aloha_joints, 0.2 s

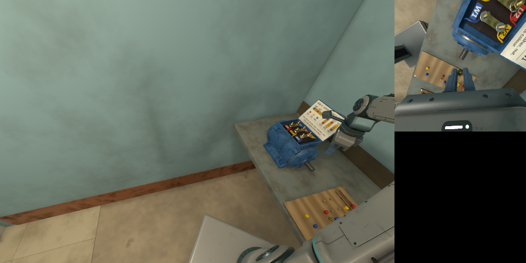R joints 42 31 32 94 -19 60 -75, 557 -179 230, 0 -1 -100, 94 -34 0, 12. Torso joints 545. Base. Camera -3 181 749, 64 26 -73, 38 -92 0
[0.737, 0.543, 0.550, 1.638, -0.323, 1.053, -1.314, 0.11, 0.545, 0.000, 0.000, 0.000]

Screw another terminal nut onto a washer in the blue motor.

[0.728, 0.628, 0.659, 1.493, -0.410, 1.158, -1.738, 0.00, 0.545, 0.000, 0.000, 0.000]
